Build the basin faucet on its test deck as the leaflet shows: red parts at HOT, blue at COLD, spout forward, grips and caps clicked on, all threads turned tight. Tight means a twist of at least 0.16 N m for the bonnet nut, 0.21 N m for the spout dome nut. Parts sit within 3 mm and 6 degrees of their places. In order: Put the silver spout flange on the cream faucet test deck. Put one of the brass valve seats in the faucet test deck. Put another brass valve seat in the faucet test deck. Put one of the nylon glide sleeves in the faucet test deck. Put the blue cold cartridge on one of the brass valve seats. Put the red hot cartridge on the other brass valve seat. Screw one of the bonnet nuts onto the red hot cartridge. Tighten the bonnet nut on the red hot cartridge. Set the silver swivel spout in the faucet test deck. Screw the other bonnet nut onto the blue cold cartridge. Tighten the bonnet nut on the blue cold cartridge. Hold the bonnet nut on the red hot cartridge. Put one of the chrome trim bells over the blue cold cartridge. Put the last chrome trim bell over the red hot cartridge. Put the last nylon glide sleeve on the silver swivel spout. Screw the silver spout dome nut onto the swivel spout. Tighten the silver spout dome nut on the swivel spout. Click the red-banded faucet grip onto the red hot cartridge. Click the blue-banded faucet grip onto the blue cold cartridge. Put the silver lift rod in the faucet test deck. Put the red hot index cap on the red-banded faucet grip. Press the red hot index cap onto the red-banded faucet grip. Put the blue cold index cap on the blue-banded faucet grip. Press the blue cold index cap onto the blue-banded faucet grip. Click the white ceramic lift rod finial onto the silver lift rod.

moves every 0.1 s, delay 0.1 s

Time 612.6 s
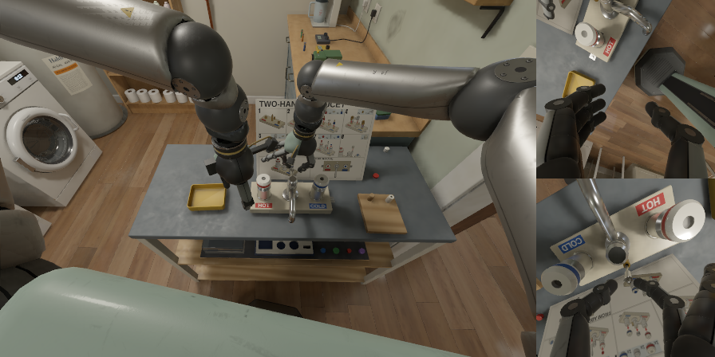C554 R526632360494600503407493535022t500479645i523603629m500519647r477602629e578539306 L486605315501600500542499409057t500538645i523463647m500463647r477464646e416509314 E511553

R545491482
R548496481499500499500e539493485
R549498481e538495483
R547500481499500499500e536498482
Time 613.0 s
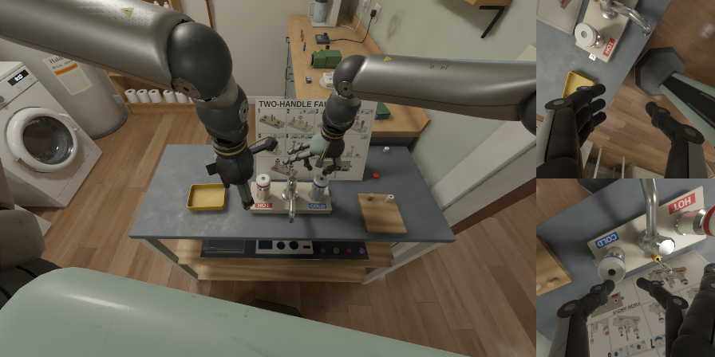C554 R545628353495600503407495535031t500475645i523603629m500524647r477602629e594535300 L485605315500600500542500409057t500538645i523463647m500463647r477464646e415509314 E511553

R548500480499500498500e535498480
R548499481e532497479
R547499481499500499500e530498478
R544500482499500499500e526498479
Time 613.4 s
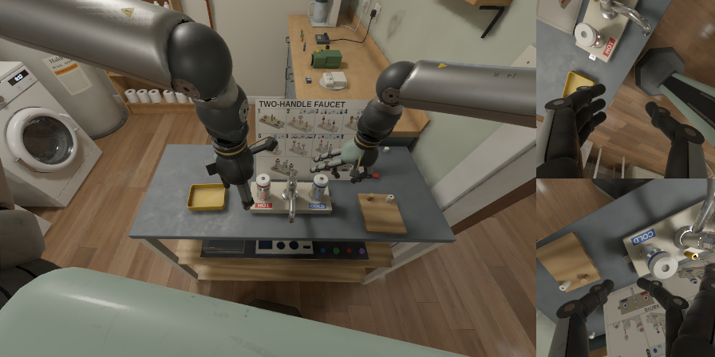C554 R566629345497600502406496535032t500474645i523603629m500524647r477602629e610533291 L485605315501600500542499409057t500538645i523463647m500463647r477464646e415509314 E511553

R539500484499500498500e522500481
R532499487e518502484
R526499489e512500488
R519499492499501499500
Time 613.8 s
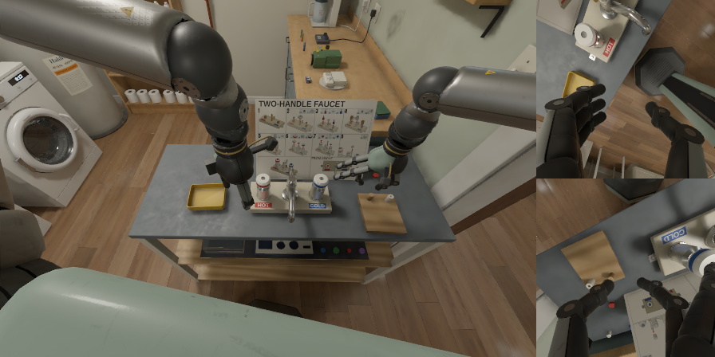C554 R581629339499600501406498535032t500474645i523603629m500524647r477602629e621533282 L485605315500600500542500409057t500538645i523463647m500463647r477464646e415509314 E511553

R512499494
R505499497500500499500
hold
hold
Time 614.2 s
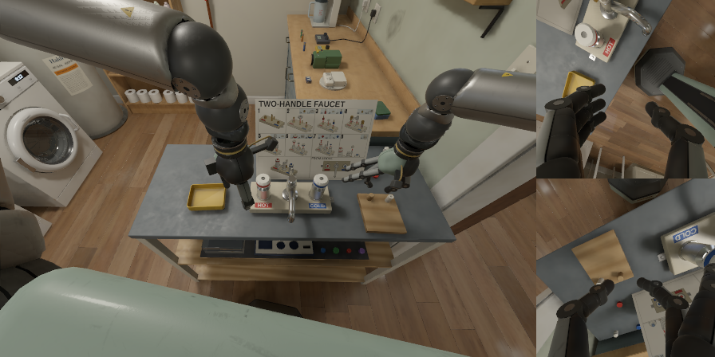C554 R586629337500600501407499536032t500474645i523603629m500524647r477602629e624532279 L485605315500600500542500409057t500538645i523463647m500463647r477464646e415509314 E511553

hold
hold
hold
R499499499
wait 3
B502499506
B506496520
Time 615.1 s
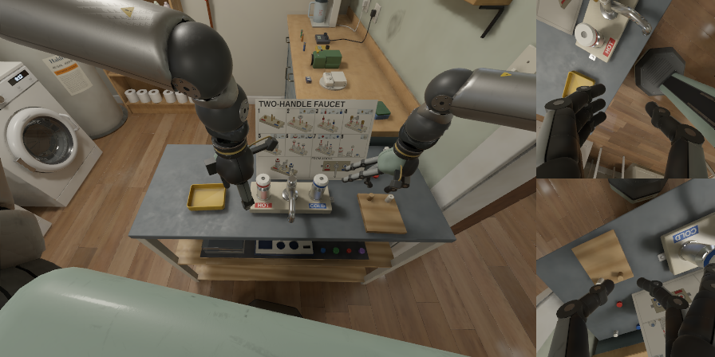C554 R586629337500600501407500536032t500474645i523603629m500524647r477602629e624532279 L485605315500600500542500409057t500538645i523463647m500463647r477464646e415509314 E511553

B511493537
B516491551
B520489560
B522488565
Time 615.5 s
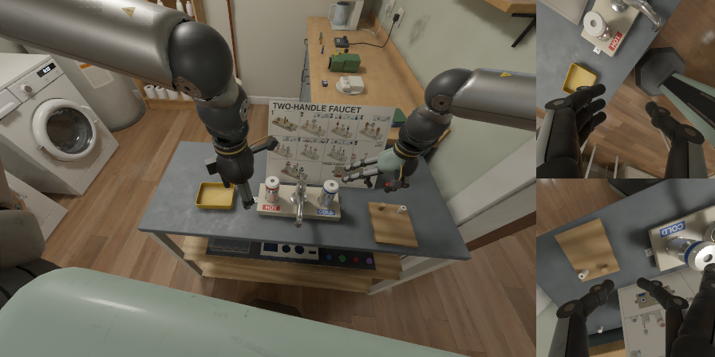C554 R586629338500600501407499536032t500474645i523603629m500524647r477602629e624532280 L485605316500600500542500409057t500538645i523463647m500463647r477464646e415509315 E511553

R499499499 B521488565
B519489560
B515491549
B510494534
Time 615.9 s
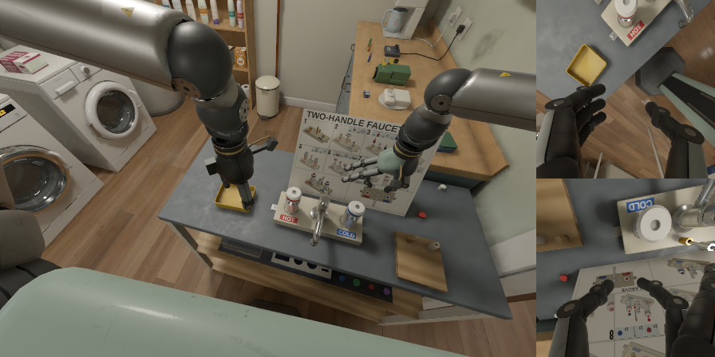C554 R586629337500600500407500536032t500474645i523603629m500524647r477602629e624532278 L485605315500600500542499409057t500538645i523463647m500463647r477464646e415509314 E511553

B504498516
hold
hold
hold
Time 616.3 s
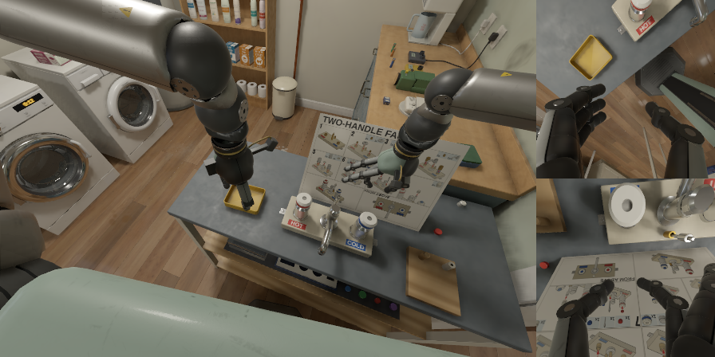C554 R586629337500600500407500536032t500474645i523603629m500524647r477602629e624532278 L485605315500600500542500409057t500538645i523463647m500463647r477464646e415509314 E511553

hold
hold
hold
hold
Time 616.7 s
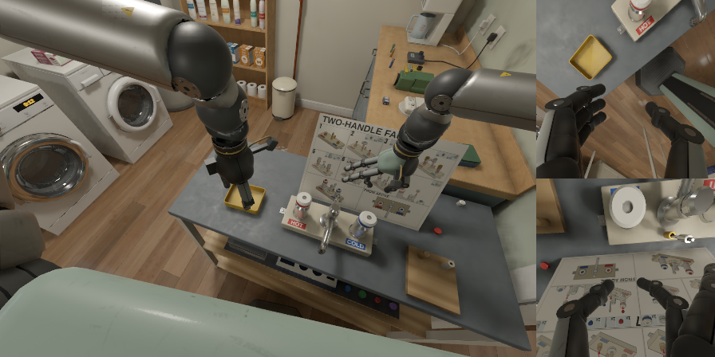C554 R586629338500600500407500536032t500474645i523603629m500524647r477602629e624532279 L485605315500600500542500409057t500538645i523463647m500463647r477464646e415509314 E511553

hold
E494501
E473503
E443508
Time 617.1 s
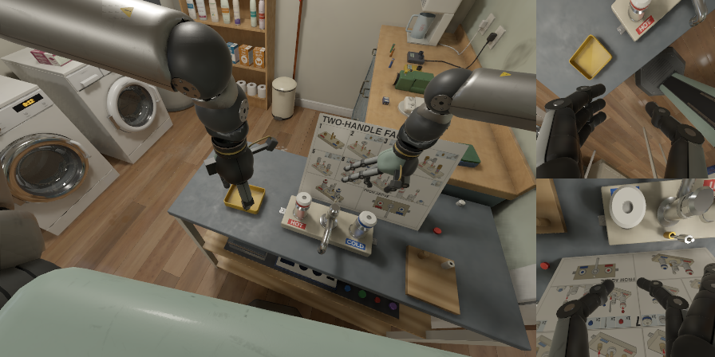C554 R585629338500600501406500535032t500474645i523603629m500524647r477602629e624532279 L485605315500600500543500410057t500538645i523463647m500463647r477464646e415509314 E511553

E417512
E406514
E417512
E445508
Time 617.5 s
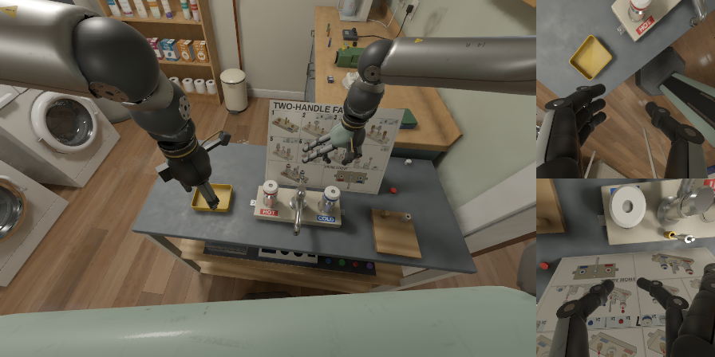C557 R551628358500600500400500507032t500474645i523603629m500524647r477602629e604531313 L461604307500600500567500426057t500538645i523463647m500463647r477464646e394508286 E494555

hold
hold
hold
hold
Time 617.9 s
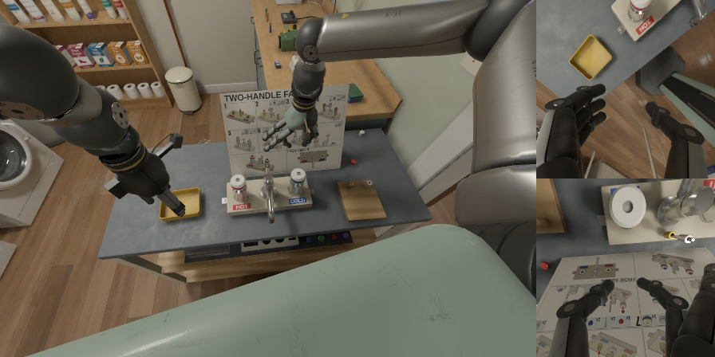C558 R526627365500600500401500488032t500474645i523603629m500524647r477602629e587531331 L447604298500600500580500440057t500538645i523463647m500463647r477464646e386507265 E483557

hold
hold
R503492499 L493500497
R508485499 L486500495
R518483498e511486492 L483499493
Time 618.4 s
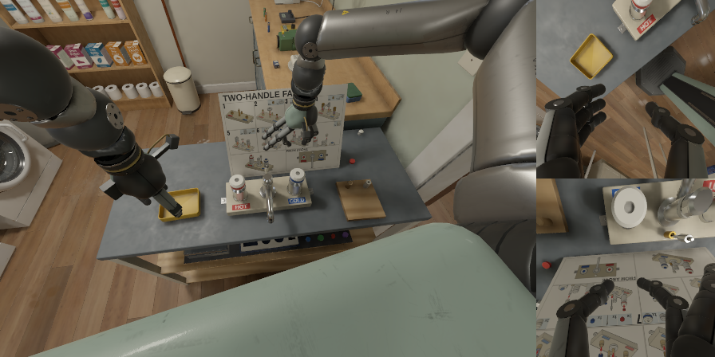C558 R526625365499600500401499488032t500474645i523603629m500524647r477602629e587530330 L445604298500600500580500440057t500538645i523463647m500463647r477464646e384508263 E483557

R529484497e520484487 L484499493
R540489497e529492484 L484499494
R547495497e533501483 L485499494e493498486
R549498498e533504482 L486500495500500501500e496494487
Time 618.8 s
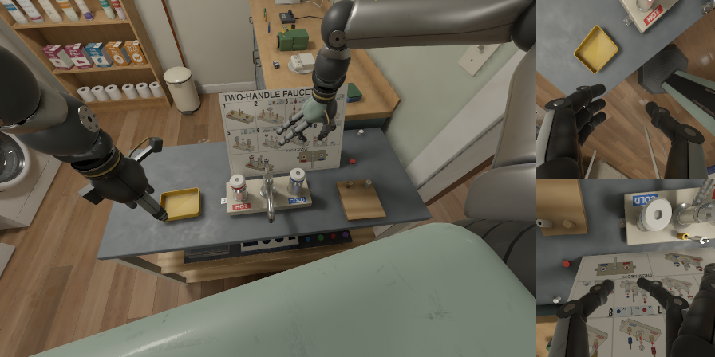C558 R540620365499600501401499488032t500474645i523603629m500524647r477602629e597525325 L438604296501600500580499440057t500538645i523463647m500463647r477464646e380509258 E483557

R548499498500501500500e531506481 L488500496e497495489
R544499497500506500500e528507482 L492499497e498498494
R539499497500514500500
R530499498500523500500
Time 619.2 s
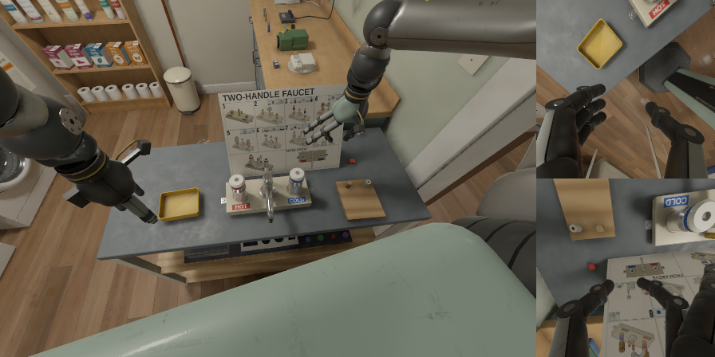C558 R560620364499600500400499494032t500474645i523603629m500524647r477602629e611528316 L434604294500600500580500440057t500538645i523463647m500463647r477464646e377507252 E483557

R523500499500531500500
R519501499500536500500
R518501499500540500500
R518501498500541500500e509505492
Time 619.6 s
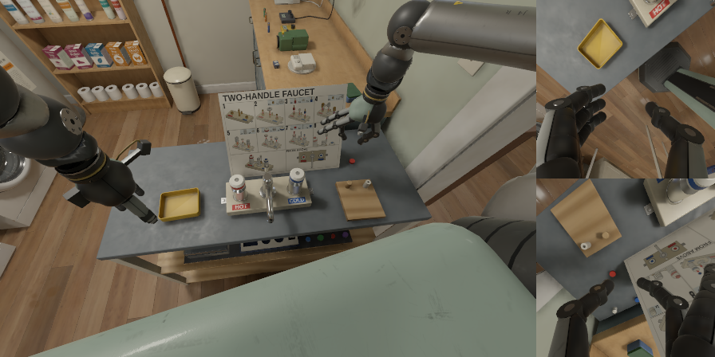C558 R570620364498600501409498541032t500474645i523603629m500524647r477602629e619532311 L434604294500600500580500440057t500538645i523463647m500463647r477464646e377507253 E483557

R519501499501541500500e508504492
R518502499501539500500e508504492
R518504499501537500500
R521507501501533500500
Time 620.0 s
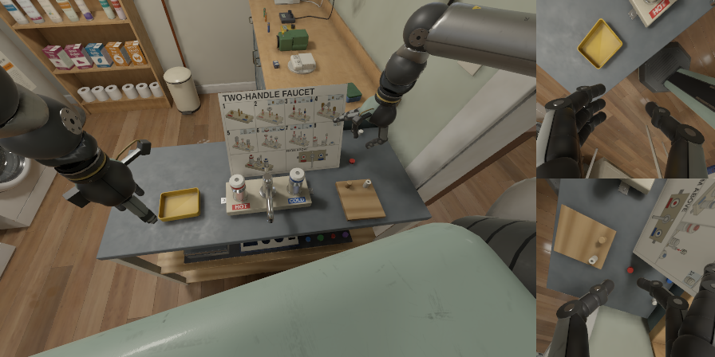C558 R578622364498600503448497585032t500474645i523603629m500524647r477602629e623534306 L434603294500600500580500440057t500538645i523463647m500463647r477464646e377507253 E483557

R524511503500527500500
R526521506500515500500
R524531509501505500500
R513538513
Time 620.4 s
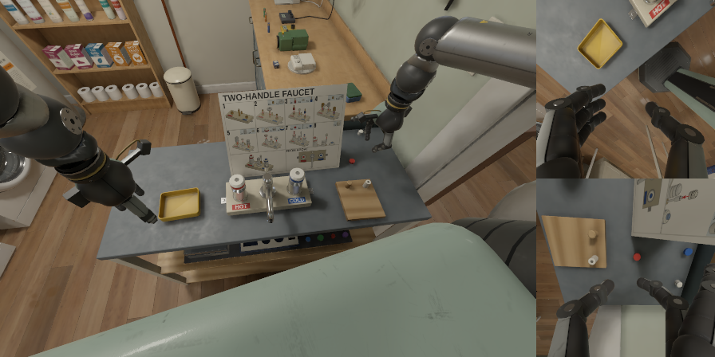C558 R589629366499600503478497597032t500474645i523603629m500524647r477602629e626539304 L434604294500600500580500440057t500538645i523463647m500463647r477464646e377507253 E483557

R500541515
R490539514
R487535511
R489528508 L499500498
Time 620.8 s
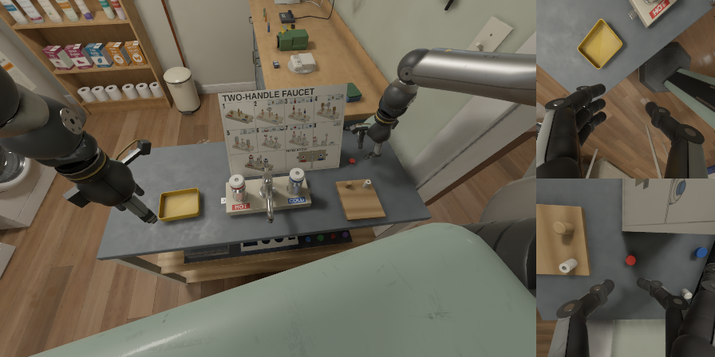C558 R589647373499600503478497598032t500474645i523603629m500524647r477602629e621543310 L434604294500600500580500440057t500538645i523463647m500463647r477464646e377507253 E483557

R493523505
R496516502
R497510500
R498505500
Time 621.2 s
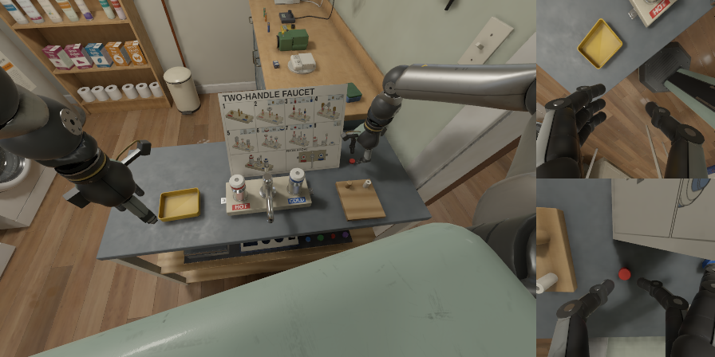C558 R586656375499600504478496597032t500474645i523603629m500524647r477602629e617547315 L434604294500600500580500440057t500538645i523463647m500463647r477464646e377507252 E483557

hold
R500498499
hold
hold
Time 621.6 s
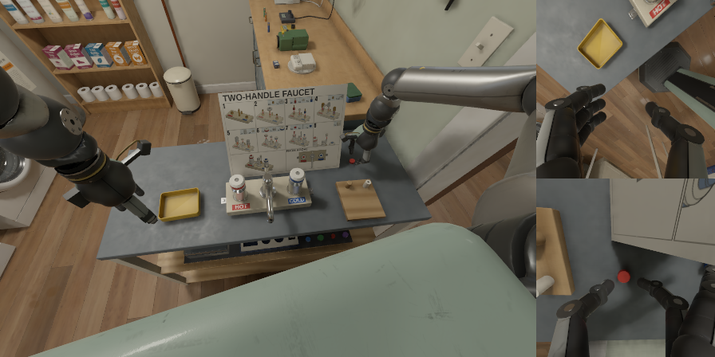C558 R586657375499600504478496597032t500474645i523603629m500524647r477602629e616547315 L434604294500600500580500440057t500538645i523463647m500463647r477464646e377507252 E483557

hold
hold
R499498499
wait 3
R499502498
R498506498
R498508498
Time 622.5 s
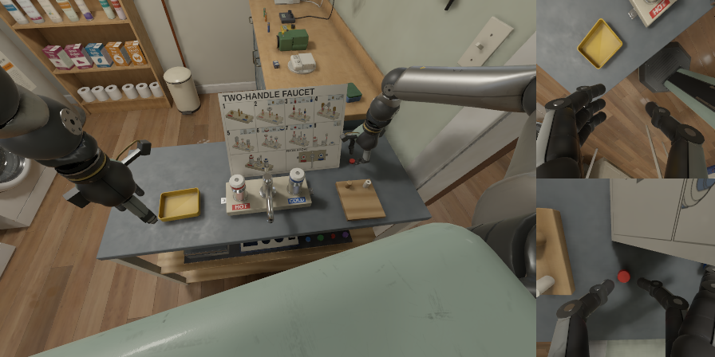C558 R586657375499600504478496597032t500474645i523603629m500524647r477602629e616547315 L434604294500600500580500440057t500538645i523463647m500463647r477464646e377507253 E483557

R499508499
R499507499e497508502
R499505499e498508502
R500503498e499507502
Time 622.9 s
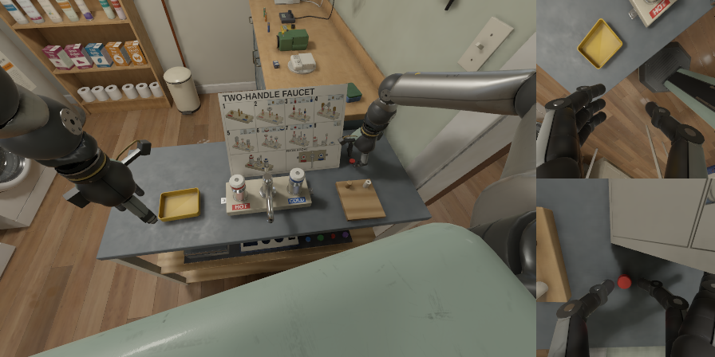C558 R585661375499600504478496597032t500474645i523603629m500524647r477602629e615550316 L434604294500600500580500440057t500538645i523463647m500463647r477464646e377507252 E483557

hold
hold
Rt500502500m500497500
Rt500505500m500494500
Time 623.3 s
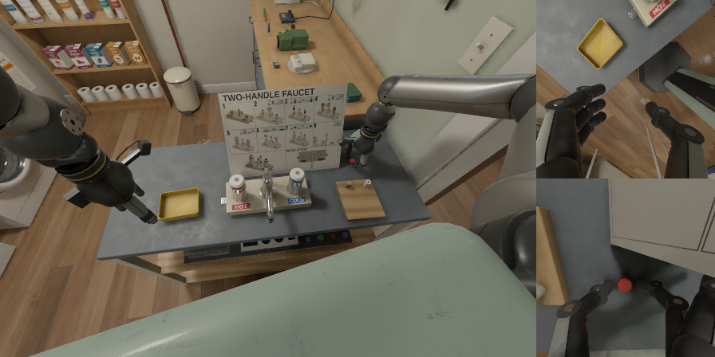C558 R586662375499600504478496597032t500474645i523603629m500524647r477602629e616551316 L434604294500600500580500440057t500538645i523463647m500463647r477464646e377507253 E483557

hold
Rt500505500m500494500
Rt500505500m500495500
Rt500505500
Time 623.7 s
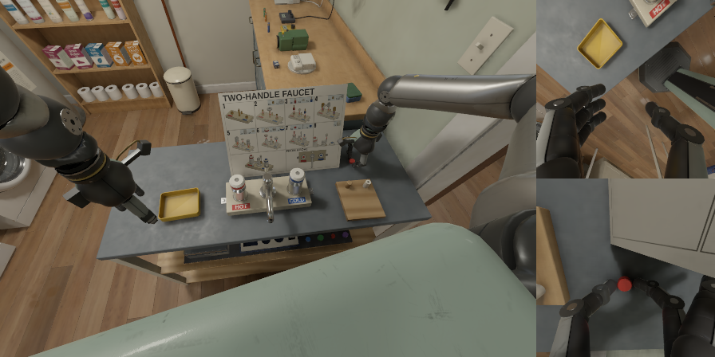C558 R586662375499600504478496597022t500479645i523603629m500518647r477602629e616551316 L434604294500600500580500440057t500538645i523463647m500463647r477464646e377507253 E483557

Rt500502499m500496498
Rt500504498i500496503m500491496r500496503
Rt500506497i500494505m500487494r500494505
Ri500494505m500488496r500494505
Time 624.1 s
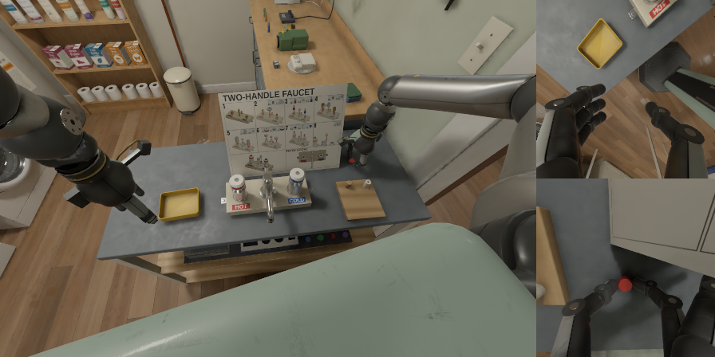C558 R586662375499600504478496597018t500480645i523602630m500516647r477602630e616551316 L434604294500600500580500440057t500538645i523463647m500463647r477464646e377507253 E483557

Rt500507498i500494505r500494505
Ri500494505r500494505
Ri500493505r500493505
R500497499i500493504r500493504
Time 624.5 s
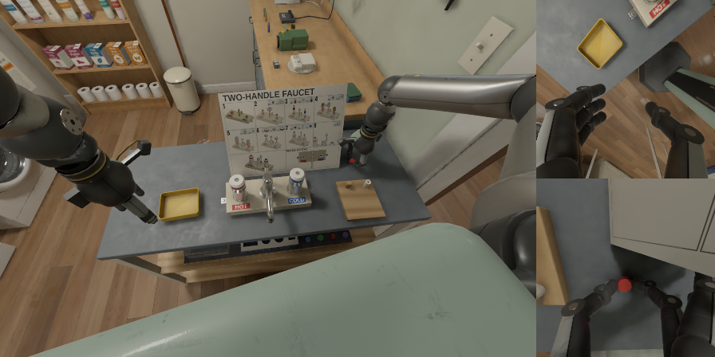C558 R586662375499600504478496597017t500481645i523595636m500515646r477594636e616551316 L434604294500600500580500440057t500538645i523463647m500463647r477464646e377507253 E483557

R500491498i500493504r500493504
R501483498500499500500i500493504r500493504
R504473495500498499500i500493504r500493504
R508464490500497499500i500493504r500493504
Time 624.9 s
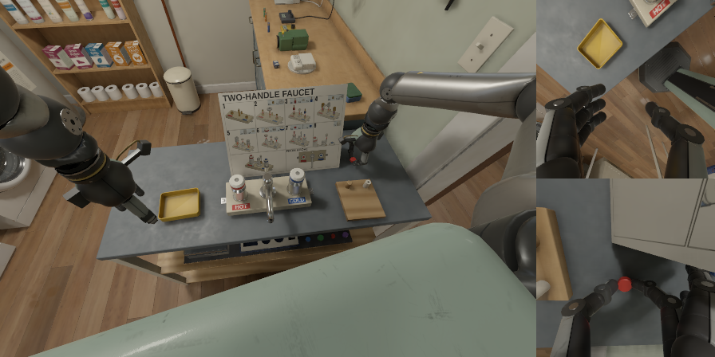C558 R586659375499600504477496597017t500481645i523586641m500515646r477586641e617550315 L434604294500600500580500440057t500538645i523463647m500463647r477464646e377507252 E483557

R512457485500497500500
R513453480499497500500i500496502r500496502
R504453476499497500500
R489456474499496500500e511490485
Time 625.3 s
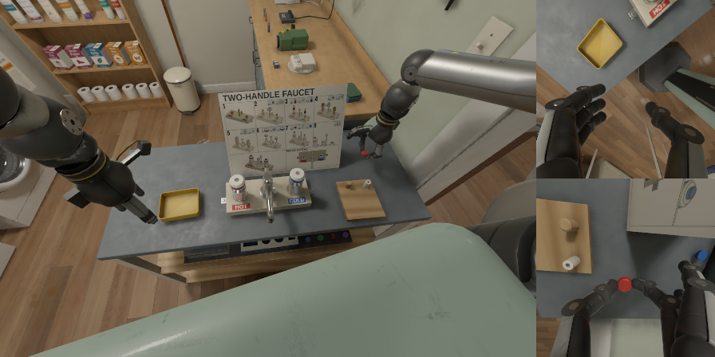C558 R591642369499600504473496596017t500481645i523580645m500515646r477580644e625545306 L434604294500600500580500440057t500538645i523463647m500463647r477464646e377507253 E483557

R471465475499495500500e501488497
R456475478499495500500e493485508
R449485481499496499500e485485518
R447492484499496499500e480484523
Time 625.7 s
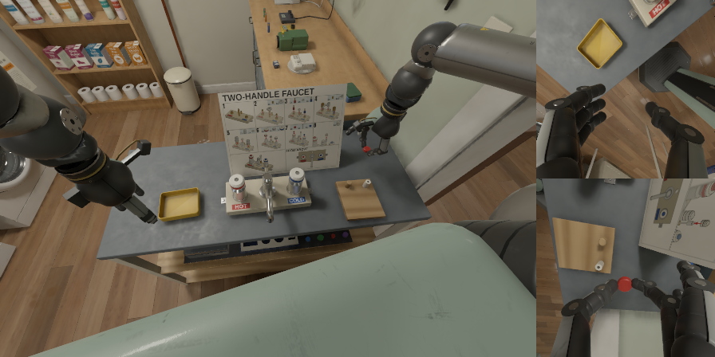C558 R580627359499600504467496594017t500481645i523579645m500515646r477578645e627541303 L433604295500600500580500440057t500538645i523463647m500463647r477464646e377507253 E483557

R445496485499495500500e475485526
R444497485500495501500e469482527
R445499486500495501500e466481527
R445499487500495500500
